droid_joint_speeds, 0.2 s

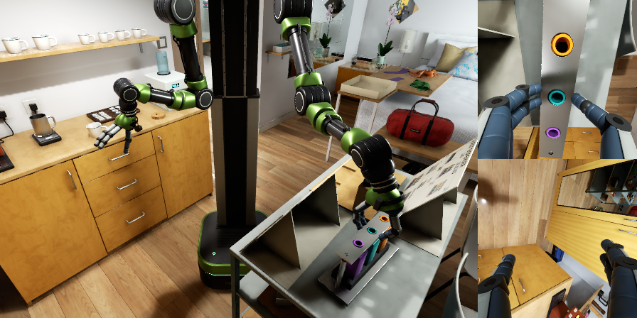R joints 47 -18 132 -12 -112 -21, 302 -482 198, 45 -45 -77, 74 -29 61, 126, tips 0 -75 146, 12 74 147, -12 74 147. L joints 12 36 58 -19 -60 -148, 718 386 157, -2 -2 -100, 78 63 -3, 42, tips 0 29 144, 12 -30 146, -12 -30 146. Torso joints 813. Base. Camera 1275 4 744, -85 1 -53, 1 100 0

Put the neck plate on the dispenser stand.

[0.00, 0.00, 0.00, 0.00, 0.00, 0.00, 0.00, 0.000, 0.000, 0.000, 0.000, 0.000, 0.000, 0.000, 0.000, 0.000, 0.00, 0.02, -0.10, -0.02, 0.08, 0.03, 0.79, 0.000, 0.000, 0.000, 0.000, 0.000, 0.000, 0.000, 0.000, 0.000, 0.000, 0.000, 0.000, 0.00]
